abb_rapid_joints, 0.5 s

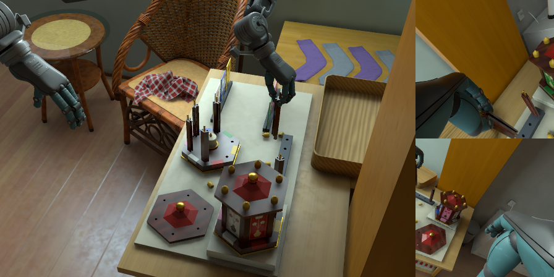R joints 26 68 -10 116 78 -77 1, 501 -345 487, 1 -1 -100, 87 50 0, 96, tips 15 -12 123, 21 106 124, 4 106 125, -13 107 122. L joints 78 56 -104 110 28 -65 93, 566 257 283, 11 3 -99, -95 -28 -11, 6, tips 15 -34 124, 24 -55 125, 7 -55 125, -10 -44 56. Torso joints 550. Base. Camera 1364 -538 1165, -61 41 -68, 57 82 -1
T_ROB_R: MoveAbsJ [26.3,67.8,-9.9,115.9,78.0,-77.2,0.6], vmax, fine, tool0;
T_ROB_R: g_MoveTo 96.0;
T_ROB_R: Set_thumb [15.0,-12.1,123.1];
T_ROB_R: Set_index [21.1,105.7,124.2];
T_ROB_R: Set_middle [4.0,106.3,125.3];
T_ROB_R: Set_ring [-12.5,106.7,121.6];
T_ROB_L: MoveAbsJ [77.6,55.5,-103.6,110.0,27.9,-65.0,93.0], vmax, fine, tool0;
T_ROB_L: g_MoveTo 5.7;
T_ROB_L: Set_thumb [14.9,-34.4,124.4];
T_ROB_L: Set_index [24.4,-54.7,125.3];
T_ROB_L: Set_middle [6.8,-55.4,125.3];
T_ROB_L: Set_ring [-9.9,-43.5,55.9];
Set_torso [550.2];
Set_base [0.0,0.0,0.0];

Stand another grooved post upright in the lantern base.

T_ROB_R: MoveAbsJ [26.1,67.9,-9.9,115.9,77.9,-77.0,0.5], vmax, fine, tool0;
T_ROB_R: Set_thumb [14.9,-12.0,123.1];
T_ROB_L: MoveAbsJ [63.8,39.6,-100.7,110.3,30.2,-103.9,134.9], vmax, fine, tool0;
T_ROB_L: g_MoveTo 0.0;
T_ROB_L: Set_thumb [15.9,-51.4,118.2];
T_ROB_L: Set_index [22.5,-47.4,122.4];
T_ROB_L: Set_middle [6.0,-46.4,121.1];
T_ROB_L: Set_ring [-9.9,-43.6,55.9];
Set_torso [551.3];
Set_base [0.1,0.0,0.0];
